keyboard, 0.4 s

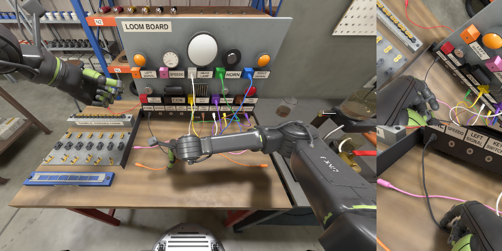R -81 520 287, -34 92 -17, -3 17 98, 46, tips 14 6 121, 15 90 123, 6 44 74, -10 40 66, -22 39 60. L -177 219 336, 88 42 20, 46 -71 -53, 11, tips 17 -28 106, 18 -65 108, 7 -43 74, -10 -41 66, -21 -39 60. Base. Head 0 47. Camera 540, 0 73 68, 100 0 0

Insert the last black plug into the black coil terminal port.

R> a6 s38 x1 index -1 -2 0
